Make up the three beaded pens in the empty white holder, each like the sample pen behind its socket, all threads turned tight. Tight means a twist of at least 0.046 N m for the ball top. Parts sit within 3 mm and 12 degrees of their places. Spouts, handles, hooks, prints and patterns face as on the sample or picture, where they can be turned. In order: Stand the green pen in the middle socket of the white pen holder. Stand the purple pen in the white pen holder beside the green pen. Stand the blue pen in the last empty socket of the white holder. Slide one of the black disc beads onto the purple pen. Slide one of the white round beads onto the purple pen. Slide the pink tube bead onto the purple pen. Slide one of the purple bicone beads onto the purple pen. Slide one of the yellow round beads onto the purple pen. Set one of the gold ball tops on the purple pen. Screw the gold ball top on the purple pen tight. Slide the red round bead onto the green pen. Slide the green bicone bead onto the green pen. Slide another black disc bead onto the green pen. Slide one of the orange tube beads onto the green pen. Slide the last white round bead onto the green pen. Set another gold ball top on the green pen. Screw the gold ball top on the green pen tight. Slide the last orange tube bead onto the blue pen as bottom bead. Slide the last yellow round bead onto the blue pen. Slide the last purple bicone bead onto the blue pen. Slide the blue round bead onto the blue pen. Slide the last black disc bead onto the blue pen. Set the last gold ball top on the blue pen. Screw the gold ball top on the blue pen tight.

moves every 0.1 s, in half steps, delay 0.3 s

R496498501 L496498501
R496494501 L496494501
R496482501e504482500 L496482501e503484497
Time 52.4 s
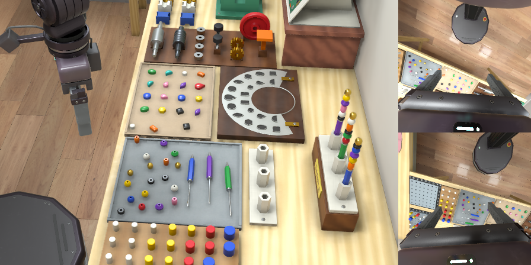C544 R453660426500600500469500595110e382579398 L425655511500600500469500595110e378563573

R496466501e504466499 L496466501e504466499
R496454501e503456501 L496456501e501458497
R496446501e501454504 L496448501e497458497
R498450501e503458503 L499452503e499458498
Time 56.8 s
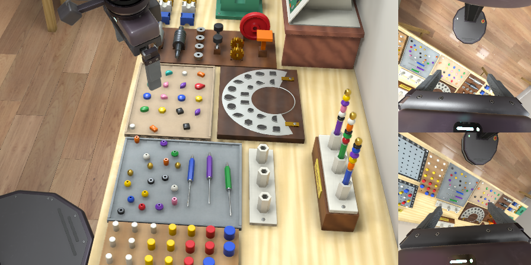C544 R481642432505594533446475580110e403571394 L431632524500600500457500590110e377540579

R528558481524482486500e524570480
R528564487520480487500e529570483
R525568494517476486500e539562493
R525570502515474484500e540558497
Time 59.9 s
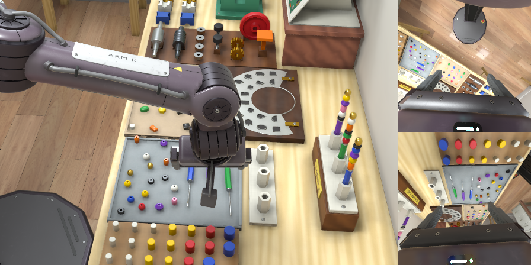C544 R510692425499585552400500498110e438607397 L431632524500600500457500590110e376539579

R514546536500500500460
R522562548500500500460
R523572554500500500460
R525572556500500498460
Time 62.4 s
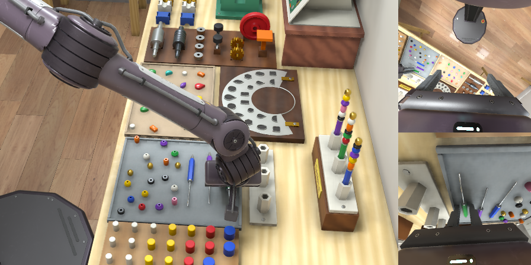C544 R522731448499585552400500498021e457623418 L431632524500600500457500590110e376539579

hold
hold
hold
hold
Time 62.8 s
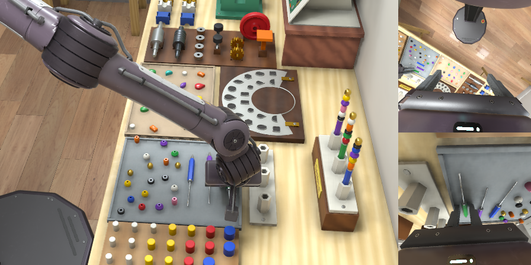C544 R522731448499585552400499498012e457623418 L431632524500600500457500590110e376539579

hold
R496498501500500498496
hold
hold
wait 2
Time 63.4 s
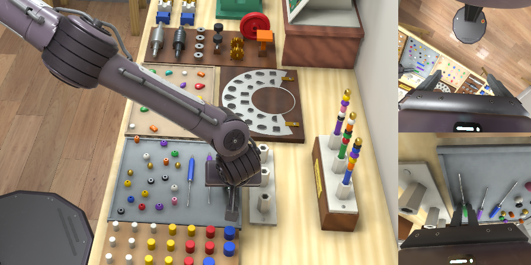C544 R522731448499585552400500498012e457623418 L431632524500600500457500590110e376539579

R496484501496498499500
R498470500491496496500
R500462498484492491500
R500462498476486487500
R500464498472484484500
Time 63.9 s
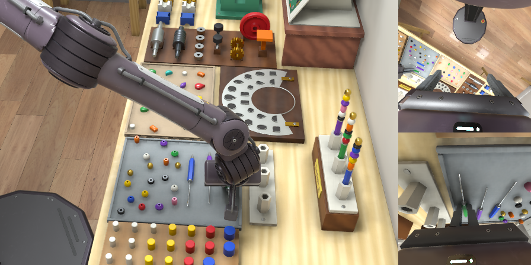C544 R522729448499586550400501497012e457620416 L431632524500600500457500590110e376539579

R501470498472484484500
R504474499472484484500
R506476501472484484500
R506478501470484484500
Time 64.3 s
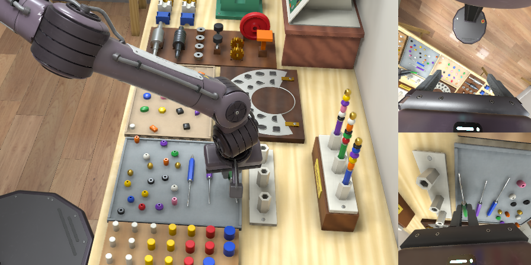C544 R523721447505594534401510486012e455612412 L431632524500600500457500590110e376539579

R506480501470486484500e511480512
R507480503472486484500e509486512
R509480502472484484500e507500511
R506482501472484484500
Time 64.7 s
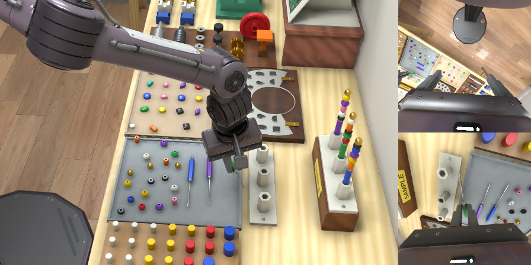C544 R524717446513598513406517471012e456608413 L431632524500600500457500590110e376540579

R507480503472484484500
R509478504471484482500
R507480503469486483500
R507480503470486484500e515504519
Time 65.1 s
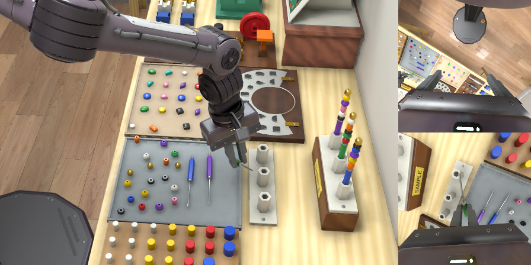C544 R527713447525597494413520456012e457607414 L431632524500600500457500590110e376539579

R509480502472484484500e512506516
R509480502472484484500 L496498501
R511480502472486484500
R511482504472484484500
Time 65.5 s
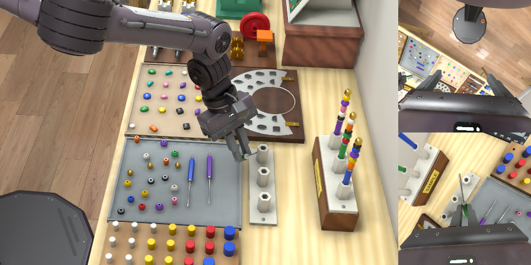C544 R530708447541588475423518439012e459607417 L431632524500600500457500590110e376540579

R513484503472484484500e512508526
R515484503471486482500e513518522
R517488502471486482500
R521492501472484484500
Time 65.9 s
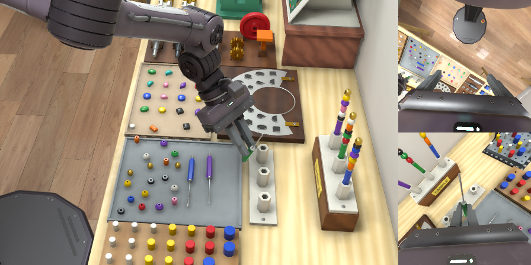C544 R532705448553577464432514428012e462607421 L431632524500600500457500590110e376539579

R523496503472486486500
R519500502479490488500e509522522
R513500501486492491500
R506500499
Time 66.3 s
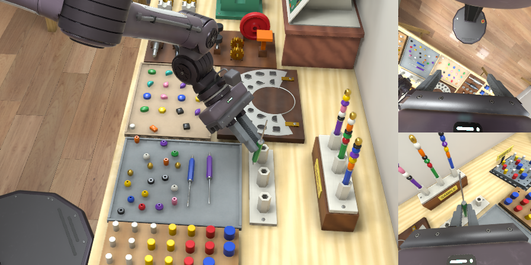C544 R537703448566560456442505419012e465610428 L431632524500600500457500590110e376539579

hold
hold
R496498501
hold
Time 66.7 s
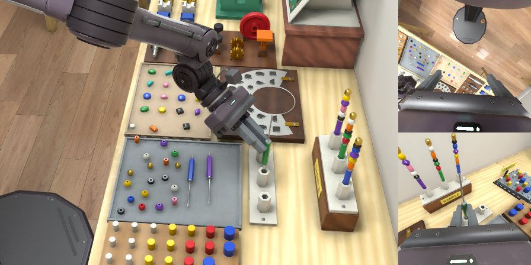C544 R540704448571553454446500416012e465613429 L431632524500600500457500590110e376539579

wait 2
R498504500500500498500
R498510500
R496512501
R496514501
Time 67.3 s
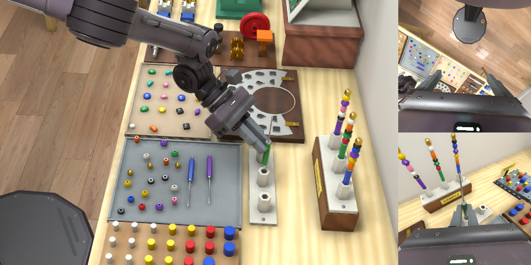C544 R540704448571553454445500416012e465613429 L431632524500600500457500590110e376539579

R498518500
R496518501
R496518501
R498518500
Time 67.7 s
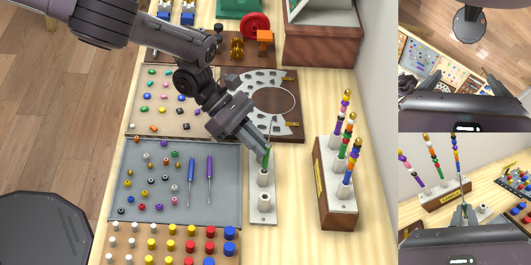C544 R540708448572552454445500416012e466615431 L431632524500600500457500590110e376539579

R496520501
R496518501
R498514500
R498510500
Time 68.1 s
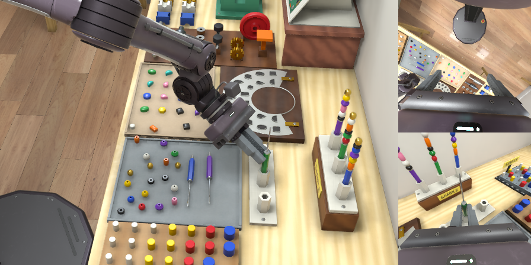C544 R540712448572552454445500416012e466617433 L431632524500600500457500590110e376539579

hold
R496500501
hold
hold
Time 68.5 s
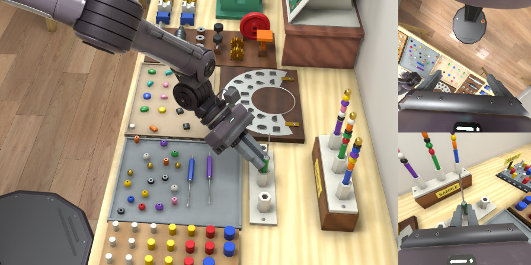C544 R540716448572552454445500416012e467619434 L431632524500600500457500590110e376539579

hold
R498498500500500500500
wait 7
R498498500500500500514
hold
hold
hold
R495494503
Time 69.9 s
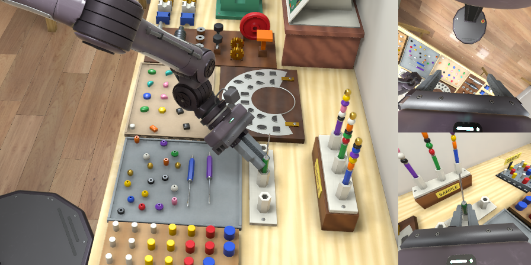C544 R540716448572552453445500416016e467619434 L431632524500600500457500590110e376540579

R482488510
R471482517504502501500
R463484519514506505500
R462488515521512512500
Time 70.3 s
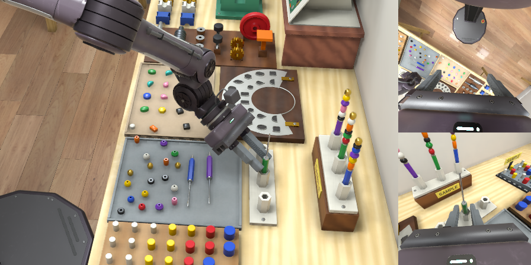C544 R540715448572552453445500416026e466619433 L431632524500600500457500590110e376539579

R467494510526514514500
R474500504526516514500
R478504503526516514500
R478504503528514514500
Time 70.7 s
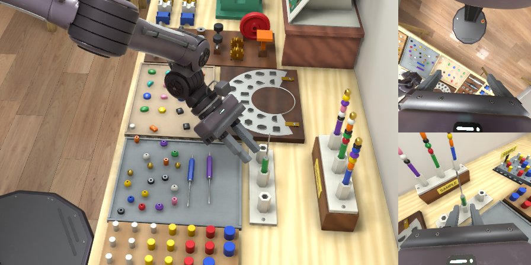C544 R533713452566562456440507420026e464617427 L431632524500600500457500590110e376539579

R480504503528514516500
R480504503528516516500
R480506503528516514500
R482506502528514514500
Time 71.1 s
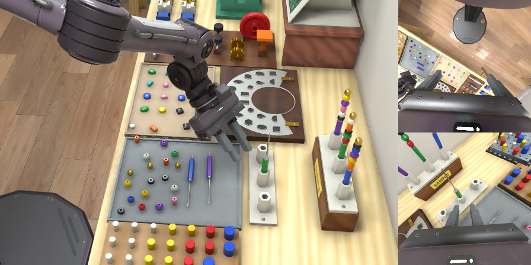C544 R528714452551579465429516432026e461616421 L431632524500600500457500590110e376540579

R482504504528514516500
R482504502528516516500
R482504502528516514500
R482504504528514514500
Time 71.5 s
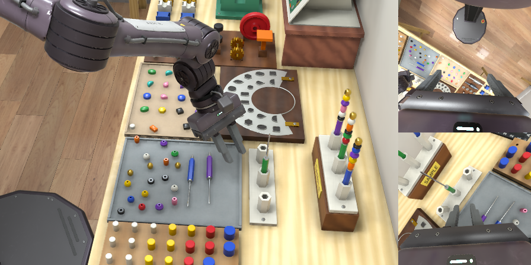C544 R524715453540589477421520443026e458615416 L431632524500600500457500590110e376540579

R482502504528514514500
R482502502528516514500
R482504504528516516500
R482504504528514516500
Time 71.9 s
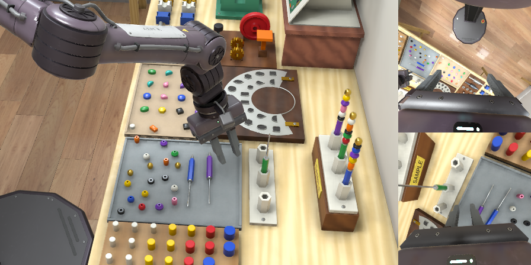C544 R521717453526597495411522459026e454615411 L431632524500600500457500590110e376540579

R483502506528514514500
R482504504526516514500
R482504504528516514500
R482504504528514514500
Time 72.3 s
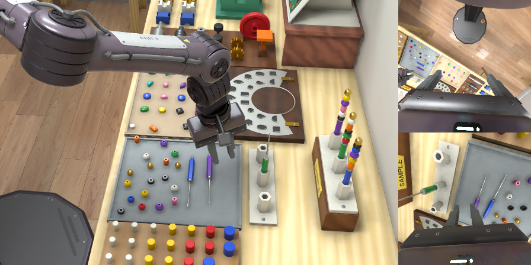C544 R518718454515598512406518473026e451615408 L431632524500600500457500590110e376540579

R484504504528514514500
R484504504528514514500
R482508504528514516500e500504502
R485510506526514514500
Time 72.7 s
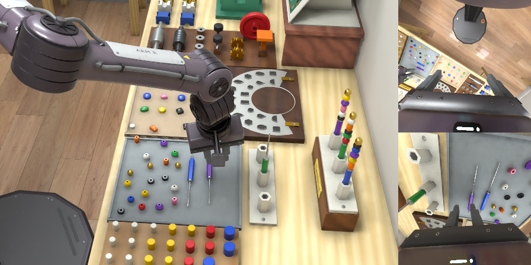C544 R515719455507595531401512487026e449616406 L431632524500600500457500590110e376540579

R491512504519510510500
R492512502510506506500
R494506501504504501500
hold
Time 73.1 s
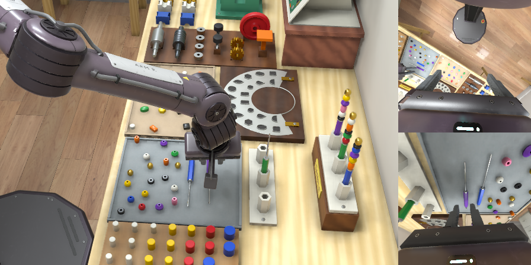C544 R512722456501587549400502500026e449618406 L431632524500600500457500590110e376540579

R496498501500500500500
hold
hold
R498502500
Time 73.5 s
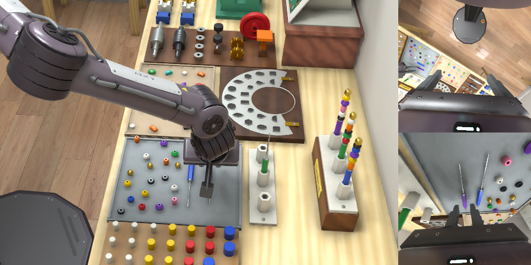C544 R511723456501585552400500502026e448618406 L431632524500600500457500590110e376540579

R496512501
R497524503
R499530502
R496528501
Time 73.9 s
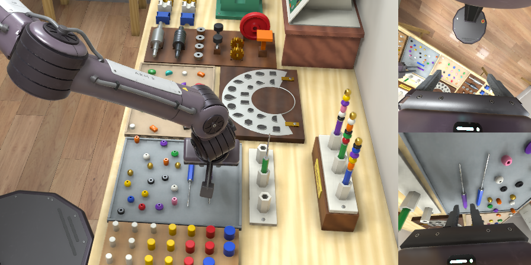C544 R511724456501585552400500502026e449619407 L431632524500600500457500590110e376540579

R496516501
R496504501
hold
R498496500500498498482
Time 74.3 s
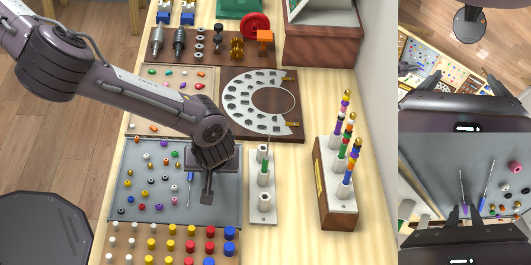C544 R511731456501585552400500502026e450622409 L431632524500600500457500590110e376540579

hold
R498498500500500500500
hold
hold
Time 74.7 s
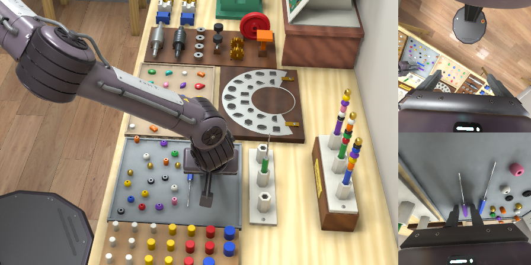C544 R511731456501585552400500501026e450622409 L431632524500600500457500590110e376540579

hold
hold
hold
hold
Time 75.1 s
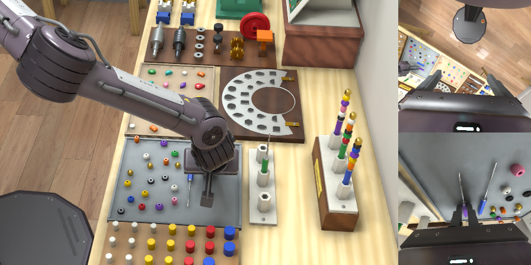C544 R511731456501585552400500501012e450622409 L431632524500600500457500590110e376540579

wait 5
R496484501496498499500
R498470500491496496500
R500462500483490490500
R502460500476486487500
R504464501472484486500
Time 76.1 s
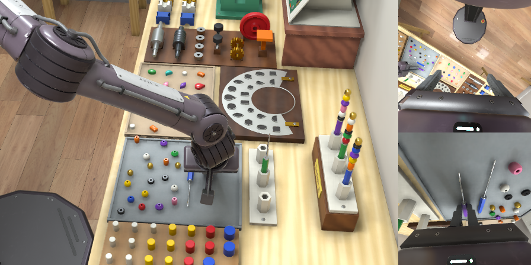C544 R512728456501587549400502500012e450620408 L431632524500600500457500590110e376540579

R509470502470484484500
R512474506470484484500
R514478509470484484500
R516480509472484484500
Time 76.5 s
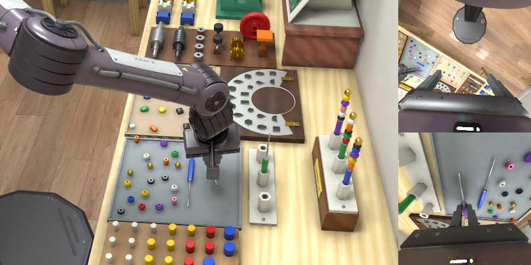C544 R513720456507595531402511487012e449616406 L431632524500600500457500590110e376540579

R516480509472484484500
R517482510470484484500
R517482510470484484500
R517482510472484484500e526492531
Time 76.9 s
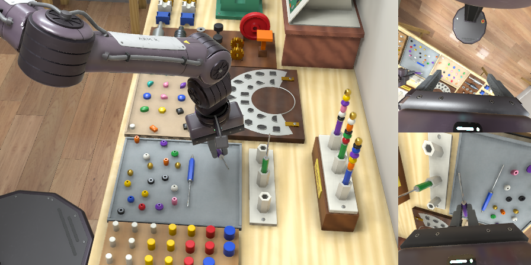C544 R517716457516598511406518471012e453614410 L431632524500600500457500590110e376540579

R519482510472484484500
R519480510472486484500
R517480512470486484500
R517480512470484484500
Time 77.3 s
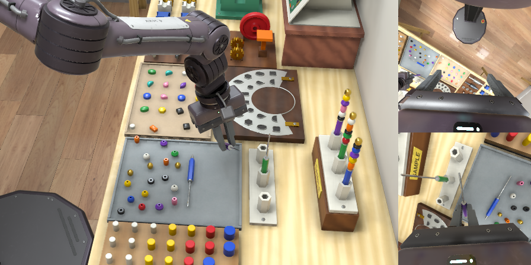C544 R523712460529595489414521453012e458613416 L431632524500600500457500590110e376540579

R519478512472484484500
R519478510471484482500
R519480510469484483500
R519480512470484484500
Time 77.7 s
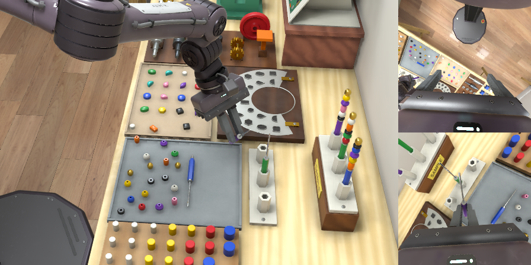C544 R527708462541588475422519440012e463613423 L431632524500600500457500590110e376540579

R521482512472484484500
R523486509472484484500
R525488509470484484500
R527494508472486484500
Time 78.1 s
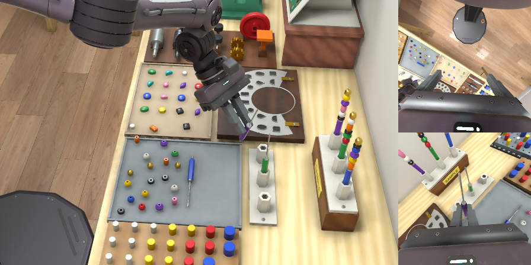C544 R533704465557572461434512426012e467613432 L431632524500600500457500590110e376540579

R528500506474486486500e513508546
R523502503479488488500
R516500500486492491500
R506500499493496496500
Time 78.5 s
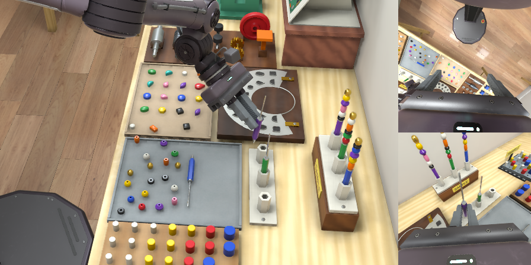C544 R539704466569556454444502417012e469615442 L431632524500600500457500590110e376540579

R500498500
hold
hold
hold
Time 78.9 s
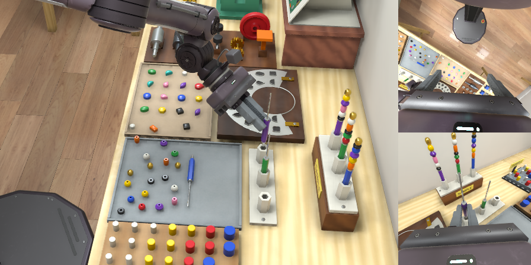C544 R541704466572552454446500416012e470616445 L431632524500600500457500590110e376539579

R498502500
R498508500501500498500
R498514500
R496516501
R496518501
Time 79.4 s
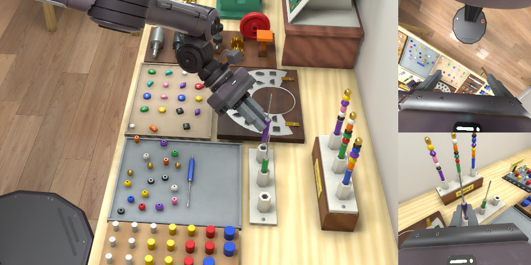C544 R542706466572552454446501416012e470617445 L431632524500600500457500590110e376540579

R496518501
R496520501
R496520501
R498518500
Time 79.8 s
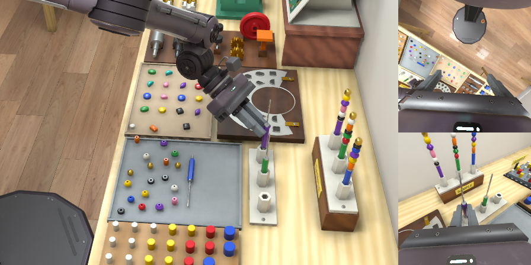C544 R542710466572552454446501416012e470619446 L431632524500600500457500590110e376540579

R498516500
R498514500
R498510500
hold
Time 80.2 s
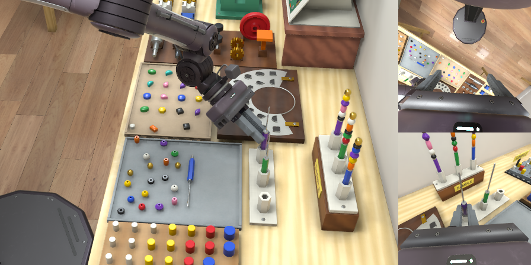C544 R542715466572552454446501416012e470622448 L431632524500600500457500590110e376539579

hold
R498500500
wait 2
R498500500500500500514
hold
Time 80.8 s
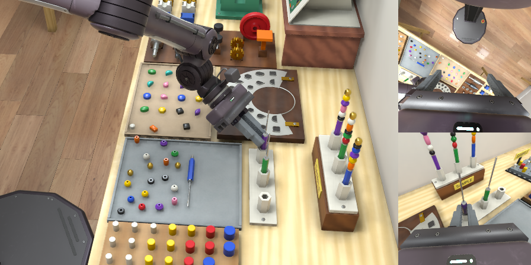C544 R542716466572552454446501416012e470623449 L431632524500600500457500590110e376540579

hold
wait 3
R489492505
R476482514
R465478516507502503500
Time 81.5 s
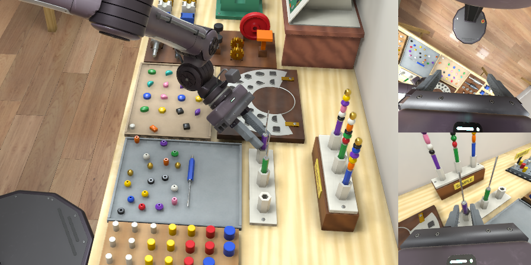C544 R542716466572552454446501416026e470623449 L431632524500600500457500590110e376540579

R453480511516508509500
R453488503523514511500
R462498495526516514500
R469504489526516516500
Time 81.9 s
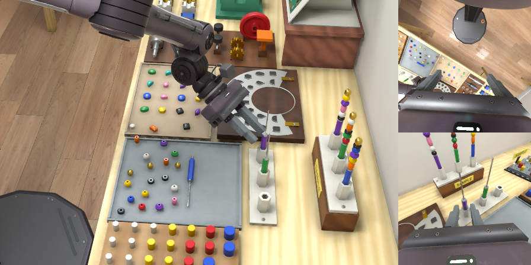C544 R535713468569557456444504418026e469621445 L431632524500600500457500590110e376539579

R473504488528516514500
R474506487528516514500e489486460
R474506487528516514500
R473506490528516514500
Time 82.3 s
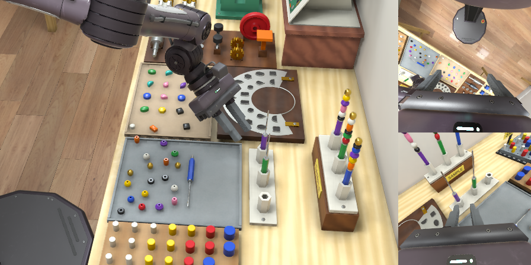C544 R529713466558571460434512426026e467619435 L431632524500600500457500590110e376540579

R473504490528516516500
R474504487528516516500
R475504489528516514500
R473504490528516514500
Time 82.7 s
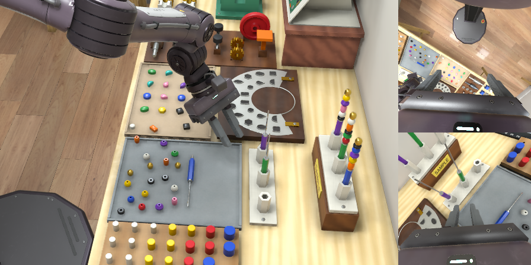C544 R523715464545584471424520438026e463616425 L431632524500600500457500590110e376540579

R473504490530514514500
R475504489530514514500
R475504489528516514500
R473502492528516516500
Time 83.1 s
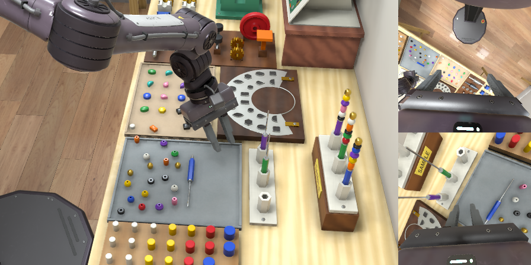C544 R518716461532594486415522453026e457615415 L431632524500600500457500590110e376540579

R473502492528516516500
R477500491528516514500
R475502489528516514500
R475500491528516514500
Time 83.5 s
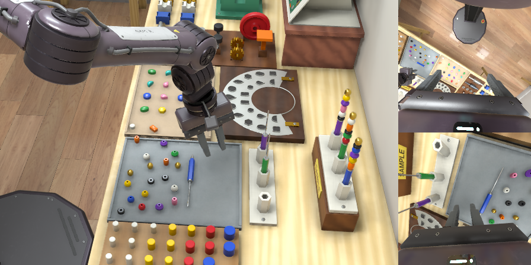C544 R512718459519598507407520471026e451615408 L431632524500600500457500590110e376540579

R475502491528516514500
R475502491528516514500
R475504491528514514500
R477506491528514514500
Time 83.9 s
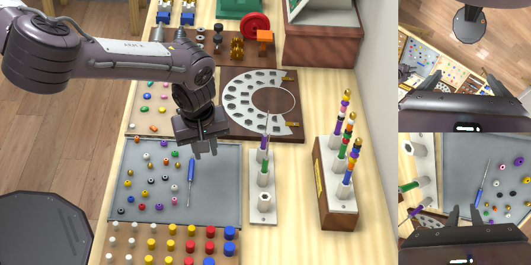C544 R508718457511597523402515485026e445614402 L431632524500600500457500590110e376540579

R477510491528516514500
R480514492524514513500
R486518493516508509500
R491514498509504504500
